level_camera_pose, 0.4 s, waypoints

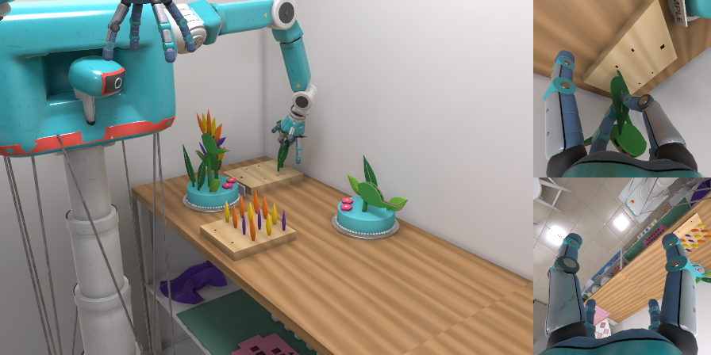R -191 134 909, 0 100 0, 82 0 57, 126, tips 0 -73 123, 72 0 123, 0 72 123, -72 0 123. L 61 585 1761, -27 89 38, -82 0 -57, 0, tips 0 4 123, 80 0 120, 0 -7 123, -77 0 122. Base. Camera 738, 0 37 93, 100 1 0
R452534477500600500582500557126t500500500i500500500m500500500r500500500 L515646690473589538418500443000t500500500i500500500m500500500r500500500 B500500500

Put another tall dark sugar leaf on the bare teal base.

L515642687t500481486i495500502m500526479
